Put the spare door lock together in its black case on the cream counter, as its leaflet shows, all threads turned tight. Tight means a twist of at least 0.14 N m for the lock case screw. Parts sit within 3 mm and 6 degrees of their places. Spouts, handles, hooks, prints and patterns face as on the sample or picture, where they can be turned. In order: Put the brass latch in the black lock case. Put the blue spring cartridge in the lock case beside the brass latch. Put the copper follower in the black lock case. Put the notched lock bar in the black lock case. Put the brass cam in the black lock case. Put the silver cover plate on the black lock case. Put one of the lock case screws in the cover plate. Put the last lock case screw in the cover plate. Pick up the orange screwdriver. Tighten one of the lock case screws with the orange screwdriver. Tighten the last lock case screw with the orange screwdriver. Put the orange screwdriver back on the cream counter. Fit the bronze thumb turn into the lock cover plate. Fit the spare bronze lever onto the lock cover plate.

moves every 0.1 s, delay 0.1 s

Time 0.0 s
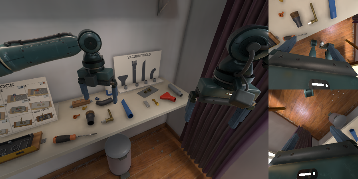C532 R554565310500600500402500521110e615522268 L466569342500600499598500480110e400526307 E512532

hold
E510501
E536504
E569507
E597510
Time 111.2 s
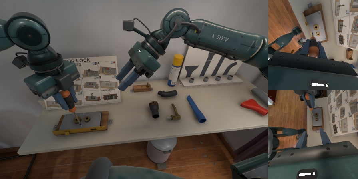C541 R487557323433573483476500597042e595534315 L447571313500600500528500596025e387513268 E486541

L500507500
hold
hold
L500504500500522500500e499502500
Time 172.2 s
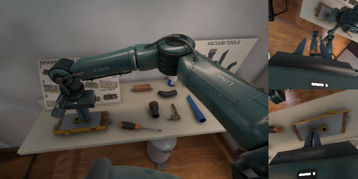C541 R451598321500600501401500490005e524532322 L427535287500600500597500526048e375506240 E486541

R500501500
hold
hold
hold
R500501500500500500513
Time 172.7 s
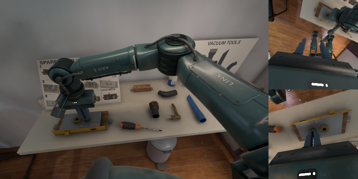C541 R451598320500600500401500489005e524532321 L428535287500600500597500526048e375506240 E486541

hold
hold
hold
hold
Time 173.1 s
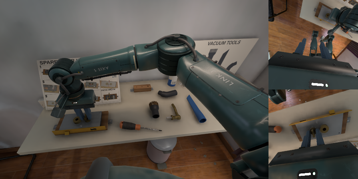C541 R451598320500600500401500489018e524532321 L428535287500600500597500526048e375506240 E486541

hold
R500490500
R503479500
R517472504
R533474508
R545481511
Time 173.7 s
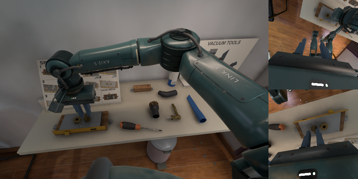C541 R453591321500600500401500489018e528528322 L428535287500600500597500526048e375506240 E486541

R552488512500500501511
R555494512e555492505
R555496512499501500500
R555497512
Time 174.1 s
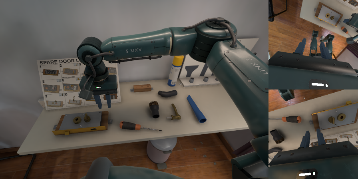C541 R474585325499600500401499489028e549524325 L428535287500600500597500526048e375506240 E486541

R555498513
R556499513
R555500512500501500500
R555501512
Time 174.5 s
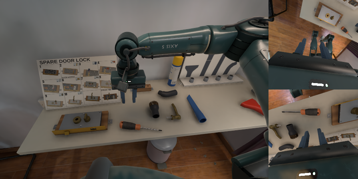C541 R497584331499600499400499490029e572524323 L428534287500600500597500526048e375506240 E486541

R554503512e549504480
R554504512e544505478
R554505513499500500500e544509475
R555509513e541511473
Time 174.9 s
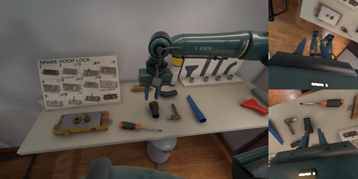C541 R520585335498600499400498491029e592526315 L428535287500600500597500526048e375506240 E486541

R553514512500501500500e536512473
R547520510e530513475
R540526509e523512479
R525527506500500500500
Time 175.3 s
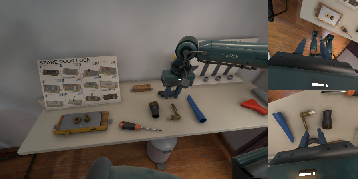C541 R541591340497600499400497492029e608532304 L428535287500600500597500526048e375506240 E486541

R511523503
R502513501
R500505500
hold
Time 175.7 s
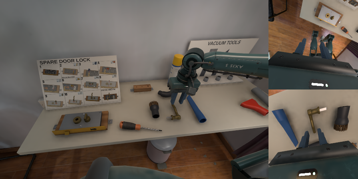C541 R548600342497600499400497492029e611535301 L428535287500600500597500526048e375506240 E486541

hold
R499506500
R499513500
R499516500
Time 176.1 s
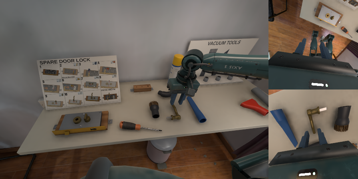C541 R548602342497600499400497492029e611535301 L428535287500600500597500526048e375506240 E486541

R499516500
R500514500
R500511500
R500506500
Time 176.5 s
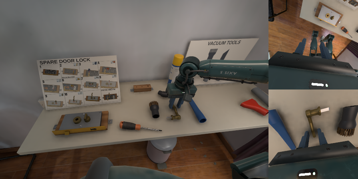C541 R548608342498600499400497492029e610537302 L428535287500600500597500526048e375506240 E486541

hold
hold
R500500500500500500470
hold
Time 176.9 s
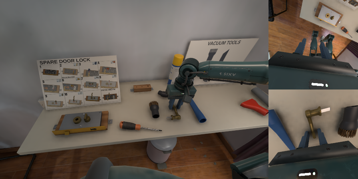C541 R548609342498600499400497492029e610538302 L428535287500600500597500526048e375506240 E486541

hold
hold
hold
hold
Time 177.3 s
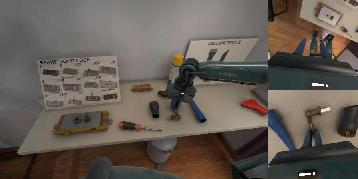C541 R548609342498600499400497492011e610538302 L428535287500600500597500526048e375506240 E486541

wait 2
R500489500 L506506506501500497496
R500478500500501500500 L514512513502500493500
R499469500499504501500 L522520521503500488500
R498467499498508502500 L528525527504501485500
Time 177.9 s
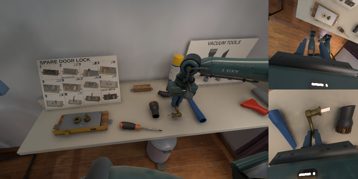C541 R548603342497600499400497493011e611537302 L431538291507600502596493526044e375507242 E486541

R491469497497518504500 L532528530504501483500
R484475493496527506500e500491499 L534528531505500482500e500514515
R478479491495532507500e498491501 L535529533505500481500e500516516
R475484490494532507500 L534528532505501481500e500518516
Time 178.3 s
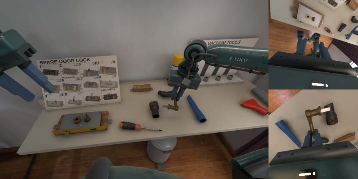C541 R543591340490599497403491522011e611533301 L445550303531595508592468525044e374513248 E486541

R473487489493532507500 L534529533505501480500
R472488489492532507500 L534528533506500481500
R472489488491532506500 L533526531506500482500
R472491488490532506500 L530524529505500483500
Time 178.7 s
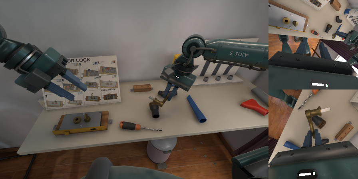C541 R532586335478597494425487565011e610532302 L459561317555582513580443521044e375522256 E486541

R472492488489531506500 L522519523504500486500
R471492488488532506500e493495506 L516513516503500490500
R471493488487531506500e493495506 L508506508
R471493488487531506500e493497506
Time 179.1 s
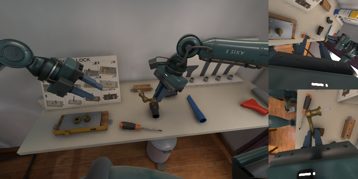C541 R520583330468594491462496592011e607530305 L467568325568571517569430518044e377531262 E486541

R471494488486530505500e492497507
R471494488485530505500e491496507
R471494488484529505500
R472493488483529505500
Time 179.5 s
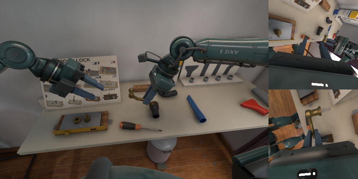C541 R508580325457589489504514599011e603529308 L468569326569571517569429518044e377531263 E486541

R471494488482529504500
R471495488481528504500
R471495488481527504500
R471495488480527504500e486494508
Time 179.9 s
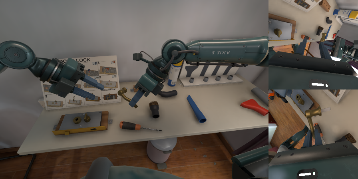C541 R496578321446583486540540582011e599528311 L468569326569571517569429518044e377531262 E486541

R471495488479527503500
R471495489478526503500
R473495489479524503500
R475495490480522503500
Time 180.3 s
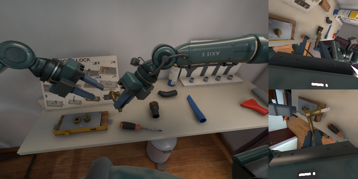C541 R484576316437576484563562547011e592525315 L468569326568571517569429518044e377531262 E486541

R480496491483518502500
R486498494488512501500
R493499497494506501500
hold
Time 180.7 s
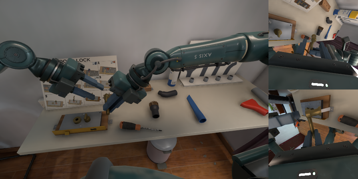C541 R476575312432571482569570517011e587524318 L468569326568571517569429518044e377531262 E486541

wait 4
R500499500
L501499500
hold
hold
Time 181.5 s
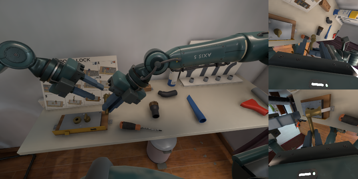C541 R476575312431571483569571516011e587524318 L468568326569571517569429518044e377531263 E486541

hold
L506506501
L513513502500501499500
L519519503e508505513
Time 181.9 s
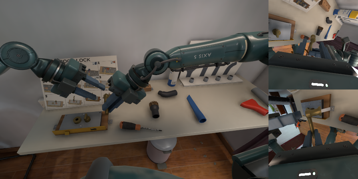C541 R476575312431571483569571516011e587524318 L469570326569571517568429518044e378531263 E486541

L520521504501501499500e510502514
L518517504e510502513
Re500498499 L512512503e507504510
L506506502
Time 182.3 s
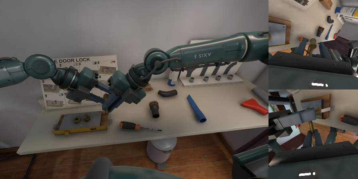C541 R476575312431571483569571516011e587523318 L477577328570570517568428516044e381532269 E486541

L502502500
hold
L500500499500500500460
L500500500500500500460
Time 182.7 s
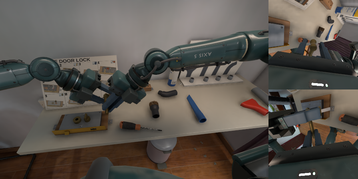C541 R476575312431571483569571516011e587523318 L478578328570570517568428516044e382534270 E486541

L500500500500500500460
L500500500500500500466
hold
hold
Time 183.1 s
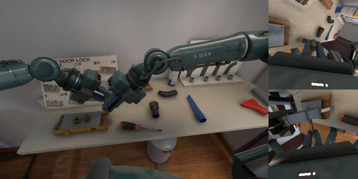C541 R476575312431571483569571516011e587523318 L478578328570570517568428516020e382534270 E486541

hold
hold
R500500500500500500521
hold
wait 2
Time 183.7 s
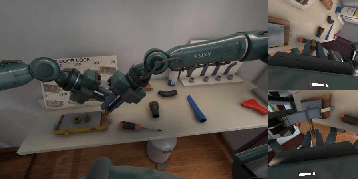C541 R476575312431571482569571516021e587523318 L478578328570570517568428516020e382534270 E486541

hold
hold
R503497501 L500499500
R508492502
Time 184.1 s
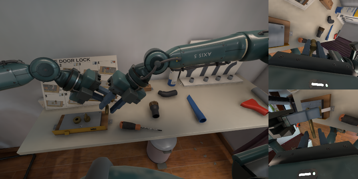C541 R476575312431571482569571516032e587523318 L478578328570570517568428516020e382534270 E486541

R515485504
R521479505
R521478505
R516483504
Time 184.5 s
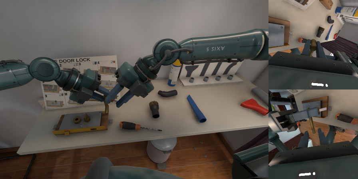C541 R483568314431571483569571516032e593523314 L478578328570570517568428516020e382534270 E486541

R510490502
R504496501
hold
hold
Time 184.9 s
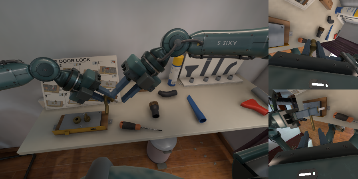C541 R486564315431571483569571517032e597523311 L478578328570570517568428516020e382534270 E486541

hold
L498500500504505503500
R500500500 L494500499508510506500
L490499498513516509500
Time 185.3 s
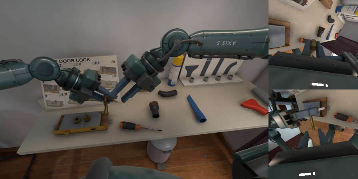C541 R486564315431571482569571516032e597523311 L477578328568571516570430510020e382534270 E486541

L488499497517521511500
L487500497518524512500
L486501497518525512500
L485500497518526513500e499495498
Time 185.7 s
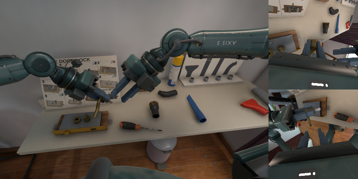C541 R486564315431571482569571516032e597523311 L472578326561578514578443472020e382533269 E486541

L486500496517527513500e499493498
L487500496516527512500
L486501497515528512500
L486500497514528512500
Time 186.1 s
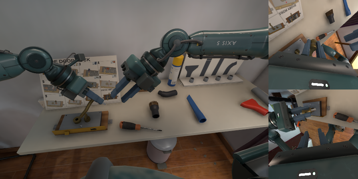C541 R486564315431571482569571516032e597523311 L466579325552584512567468433020e381532269 E486541

L486500497514529512500
L486500497513530511500
L486501496512530511500e500495499
L486502497511530511500
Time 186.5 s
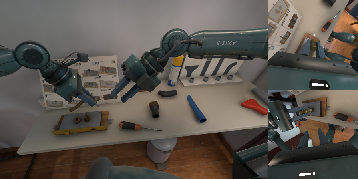C541 R486564315431571482569571516032e597523311 L461579324543590509535493407020e381532268 E486541

L486501497511531511500
L486501497510531510500
L486501496509531510500
L486502496508531511500
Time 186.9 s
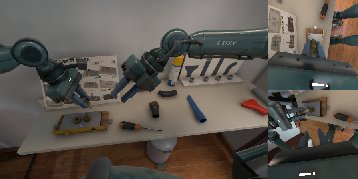C541 R486564315431571482569571516032e597523311 L455580322532594507491510401020e381531268 E486541

L486502497507532511500e501496501
L486502497506533510500e501497501
L486503497505533509500e500498500
L487505497504532509500e501499501
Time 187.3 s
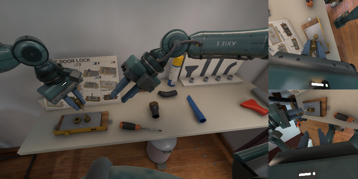C541 R486565315431571482569571516032e597523311 L449581321521598504446515417020e381531268 E486541

L487505497503532509500e501499501
L487506497502533509500e502499502
L489507497502533508500
L491509498501532508500
